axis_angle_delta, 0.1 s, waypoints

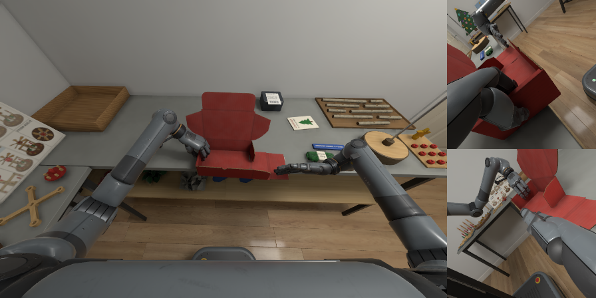R 358 -287 853, -79 57 -23, 61 78 -14, 29, tips 59 103 74, 33 143 96, 6 153 101, -22 145 97. L 515 110 822, -2 -7 -100, 16 98 -7, 3, tips 17 -43 122, 25 -63 125, 6 -63 123, -14 -62 120. Base. Head 0 52. Camera 123 0 1370, 62 0 -78, 0 -100 0

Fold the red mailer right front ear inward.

right position: -4.2 2.6 -0.4; rotation: 0.28 0.95 -0.11 2.3; gripper: 2.8; thumb: 0.0 0.0 0.0; index: 0.0 0.0 0.0; ring: 0.0 0.0 0.0
left position: 0.0 0.0 -1.0; rotation: 0.66 0.63 0.40 0.8; gripper: 0.0; thumb: 0.4 -2.6 -1.4; index: -0.2 1.9 -0.7; middle: 0.0 0.5 -0.1; ring: 0.0 0.1 0.0
base: 0.0 0.0 0.0
head: -0.1 -0.1
